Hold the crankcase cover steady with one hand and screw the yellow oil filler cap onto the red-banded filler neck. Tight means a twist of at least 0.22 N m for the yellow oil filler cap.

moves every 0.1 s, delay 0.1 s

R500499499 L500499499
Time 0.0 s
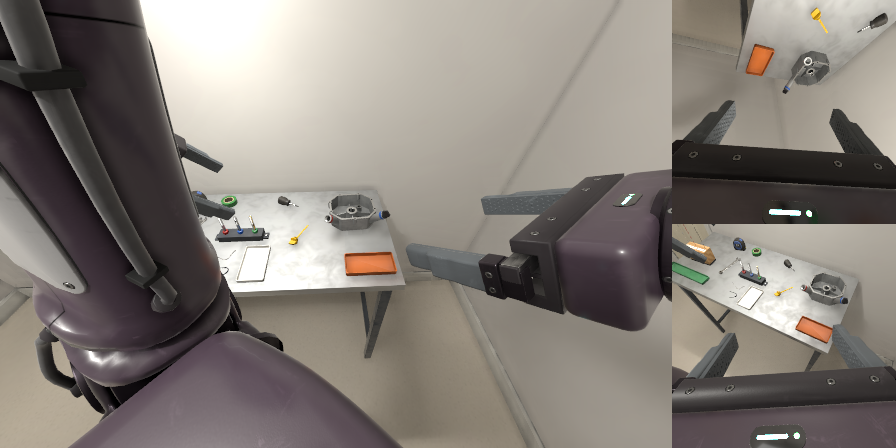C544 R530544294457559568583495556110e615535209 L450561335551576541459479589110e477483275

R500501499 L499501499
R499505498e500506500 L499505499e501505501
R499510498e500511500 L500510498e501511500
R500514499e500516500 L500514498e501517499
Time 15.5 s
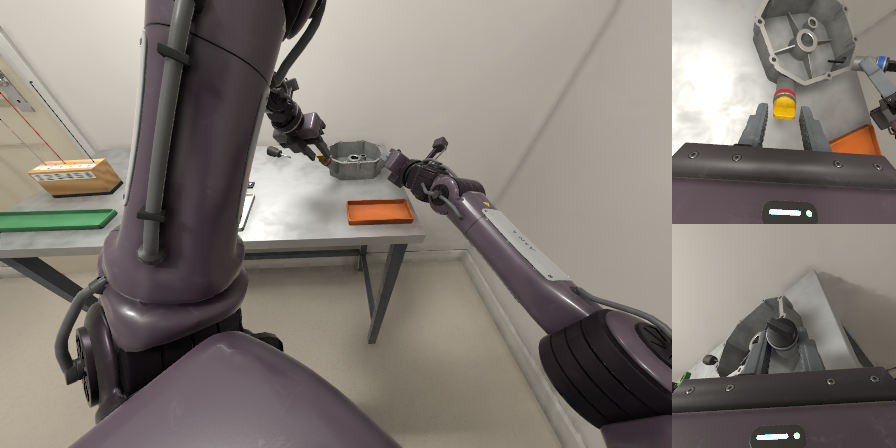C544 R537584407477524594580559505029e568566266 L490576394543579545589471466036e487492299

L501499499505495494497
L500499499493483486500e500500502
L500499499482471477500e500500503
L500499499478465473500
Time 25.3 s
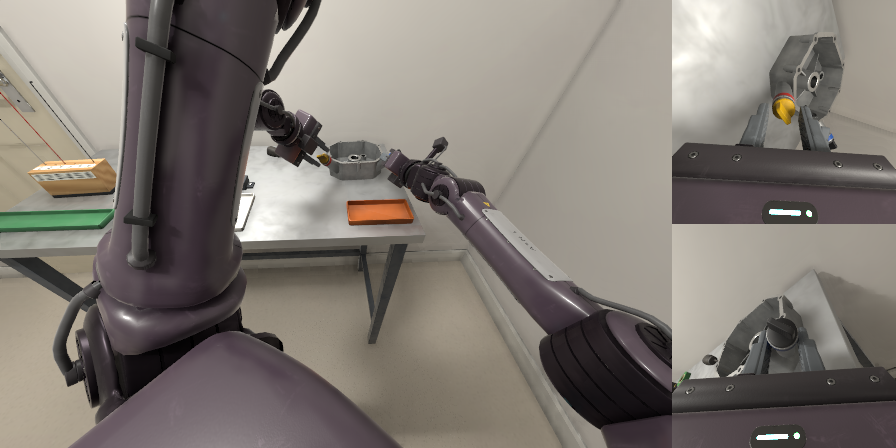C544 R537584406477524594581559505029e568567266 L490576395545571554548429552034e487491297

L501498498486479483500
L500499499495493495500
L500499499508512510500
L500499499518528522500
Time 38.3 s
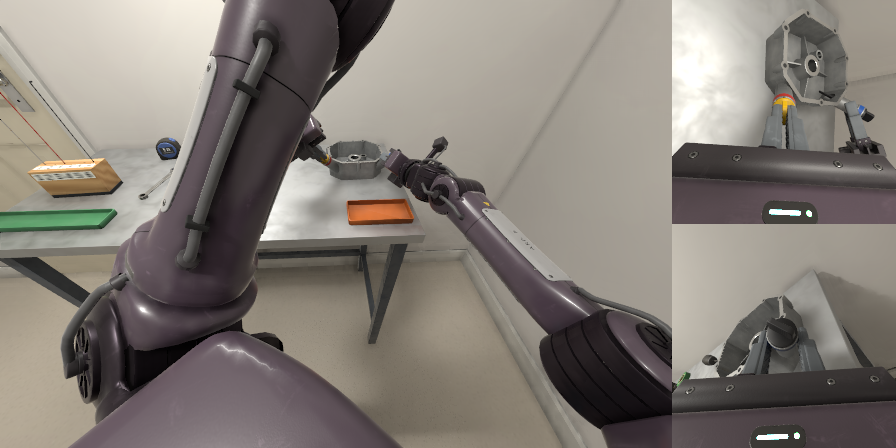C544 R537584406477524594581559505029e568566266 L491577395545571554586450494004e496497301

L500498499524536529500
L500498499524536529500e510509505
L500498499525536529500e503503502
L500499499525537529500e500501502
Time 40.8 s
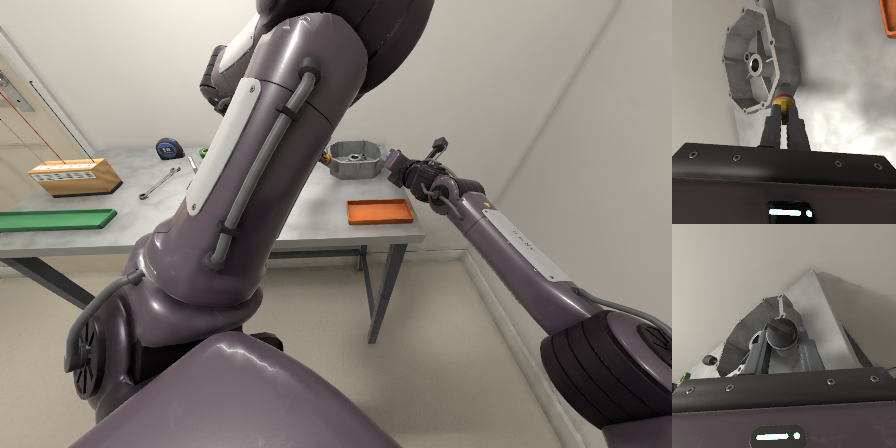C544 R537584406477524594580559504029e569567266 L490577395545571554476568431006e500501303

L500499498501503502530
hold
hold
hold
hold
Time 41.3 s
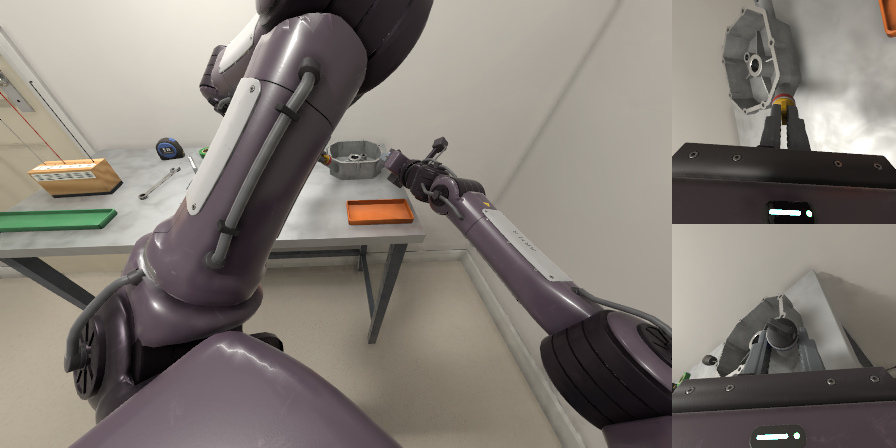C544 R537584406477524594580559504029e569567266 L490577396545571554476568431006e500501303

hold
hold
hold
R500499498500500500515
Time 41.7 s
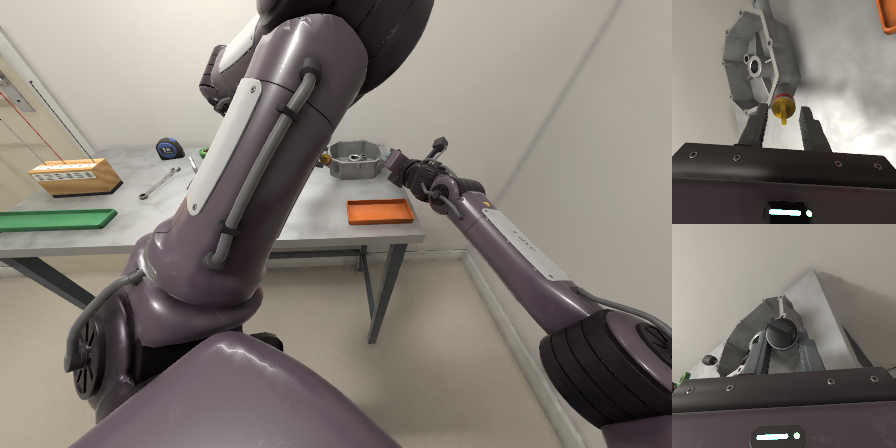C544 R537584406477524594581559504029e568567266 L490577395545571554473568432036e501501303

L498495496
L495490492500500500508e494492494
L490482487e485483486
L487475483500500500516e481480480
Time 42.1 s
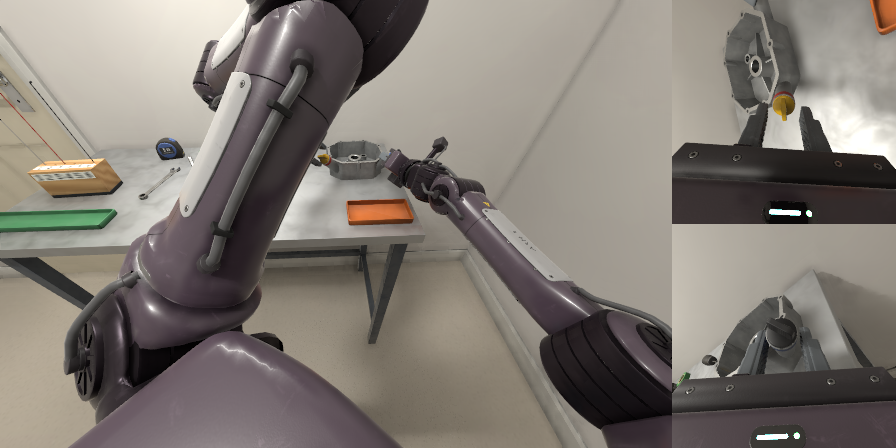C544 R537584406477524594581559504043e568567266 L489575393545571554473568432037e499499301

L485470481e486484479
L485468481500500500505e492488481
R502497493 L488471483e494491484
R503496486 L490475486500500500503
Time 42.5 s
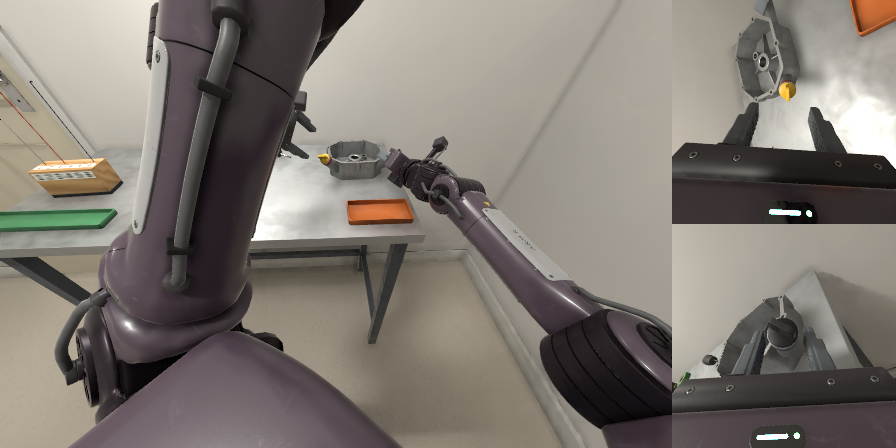C544 R537584406477524594581559504044e568566266 L483563387545571554473568432057e493492292

R506494478500500500503 L492481489
R507490471500500500507 L495487492
R508485466 L497492495
R508479463501500500506
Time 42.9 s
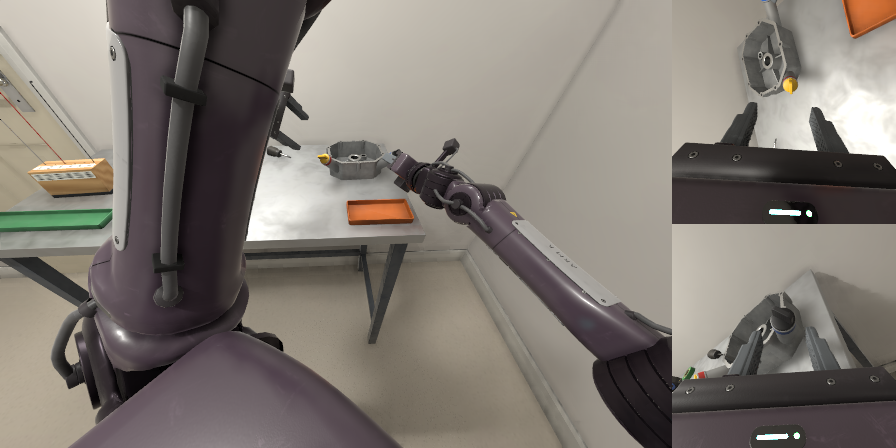C544 R540580396478524594581559504051e581569260 L479555382545571554473568432060e491489287

R508476463
R508476465500499500503
R507478470
R505481475
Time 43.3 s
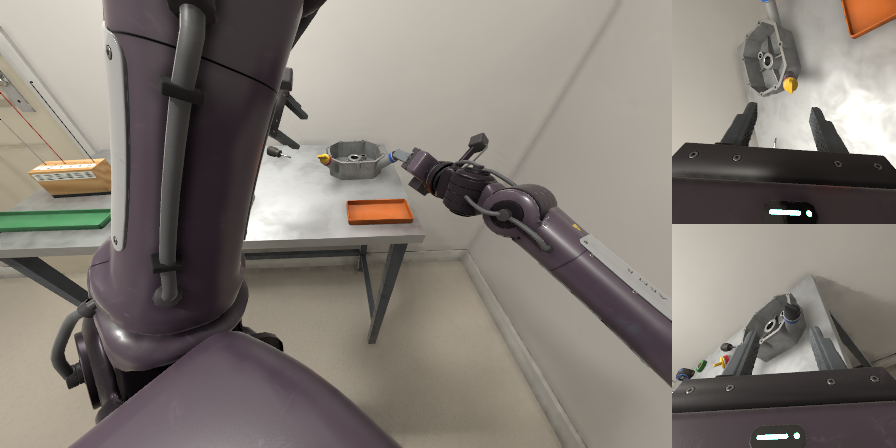C544 R543571381477524594581559505058e595568250 L479554382545571554473568432060e491489287

R504486481
R503490487
R501495492
hold
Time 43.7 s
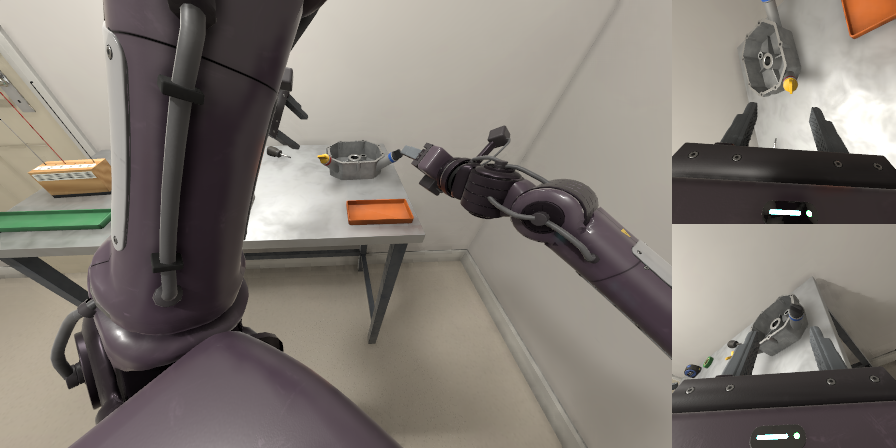C544 R545566374477524594581559505058e600567245 L479554382545571554473568432060e491489287

hold
hold
hold
hold
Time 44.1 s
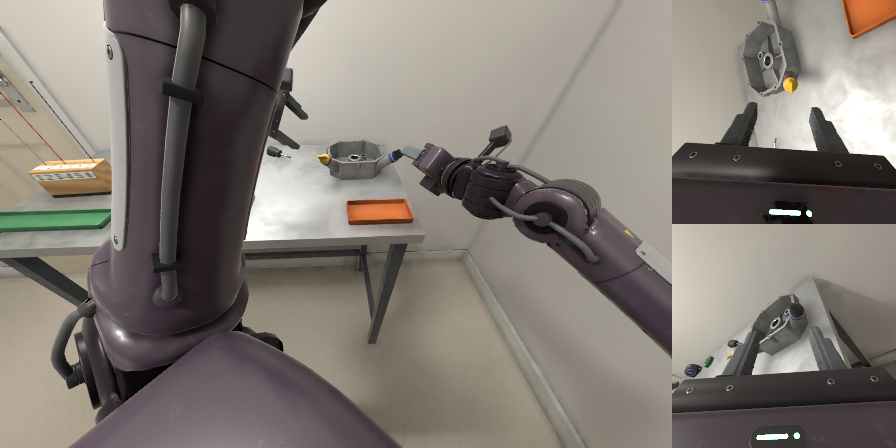C544 R545566373477524594581559505058e600567245 L479554382545571554473568432060e491489287

hold
hold
hold
hold
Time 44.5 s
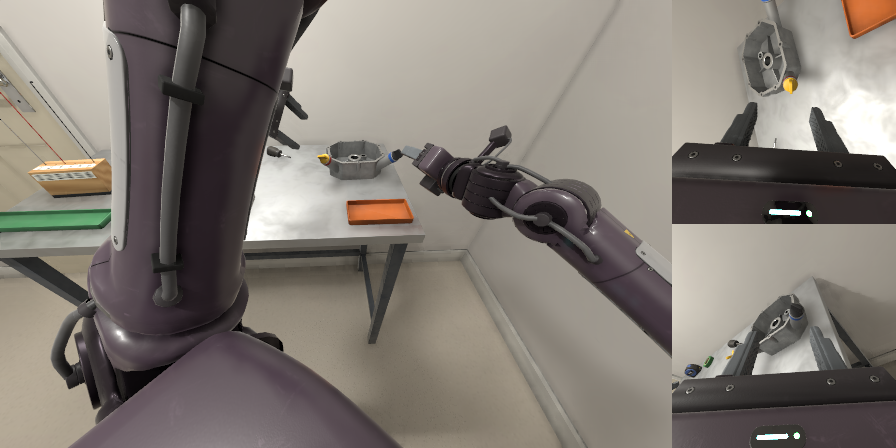C544 R545566373477524594581559505058e600567245 L479554382545571554473568432060e491489287

done
